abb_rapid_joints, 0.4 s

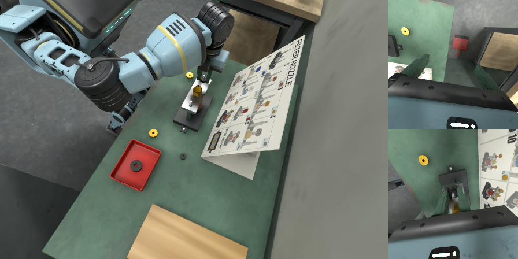R joints 142 18 -86 80 -76 101 -29, 559 -67 128, 0 0 -100, 100 4 0, 21. L joints 159 43 -95 100 -63 103 -122, 487 221 197, 0 0 -100, 0 100 0, 110. Torso joints 264. Base. Camera 674 -513 650, -10 43 -90, 90 43 10
T_ROB_R: MoveAbsJ [141.7,17.7,-86.4,79.9,-76.4,100.5,-28.6], vmax, fine, tool0;
T_ROB_R: g_MoveTo 20.9;
T_ROB_L: MoveAbsJ [158.7,43.4,-94.9,99.6,-63.1,103.3,-121.5], vmax, fine, tool0;
T_ROB_L: g_MoveTo 110.0;
Set_torso [264.4];
Set_base [0.0,0.0,0.0];

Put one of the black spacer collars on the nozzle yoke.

T_ROB_R: MoveAbsJ [141.4,17.8,-86.5,80.3,-76.5,100.3,-28.3], vmax, fine, tool0;
T_ROB_R: g_MoveTo 34.9;
Set_base [-0.1,0.0,0.0];
